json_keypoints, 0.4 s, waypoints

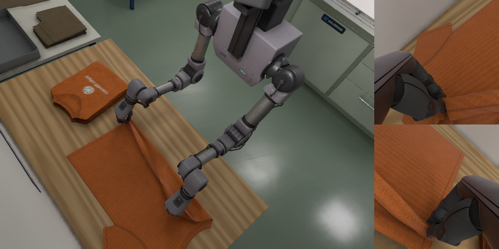R 464 -252 47, -15 0 -99, 99 0 -15, 1, tips 14 36 125, 21 50 126, 5 53 126, -11 47 122, -28 48 109. L 574 253 103, -13 0 -99, -99 1 13, 0, tips 14 -37 125, 21 -50 126, 5 -49 126, -11 -47 122, -28 -48 109. Base. Camera 928 443 1362, -45 -31 -84, -74 65 16
{"right": {"points": [481.5, -251.6, 165.4, 453.8, -251.8, 48.2, 474.3, -251.8, 45.2], "thumb": [14.2, 36.0, 125.4], "index": [20.7, 50.3, 125.6], "middle": [5.0, 53.1, 126.2], "ring": [-10.8, 47.3, 122.0], "little": [-28.3, 48.1, 108.8]}, "left": {"points": [589.7, 252.4, 222.1, 563.6, 253.0, 104.5, 583.5, 252.9, 101.8], "thumb": [13.9, -37.4, 125.1], "index": [20.7, -50.2, 125.6], "middle": [5.0, -49.0, 125.5], "ring": [-10.8, -47.2, 122.0], "little": [-28.2, -47.9, 109.2]}, "base": [0.0, 0.0, 0.000]}

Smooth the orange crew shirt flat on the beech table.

{"right": {"points": [484.2, -251.8, 158.1, 455.3, -252.0, 41.2, 475.0, -252.1, 38.0], "thumb": [21.3, 82.0, 99.4], "index": [18.7, 25.1, 112.5], "middle": [5.0, 38.7, 118.7], "ring": [-10.4, 47.9, 122.0], "little": [-28.7, 47.9, 108.8]}, "left": {"points": [595.9, 252.3, 195.4, 568.4, 252.9, 78.1, 588.2, 252.8, 75.2], "thumb": [21.5, -80.9, 100.4], "index": [18.6, -25.0, 112.5], "middle": [5.0, -36.7, 118.6], "ring": [-10.4, -47.8, 122.0]}, "base": [0.1, -0.1, 0.000]}
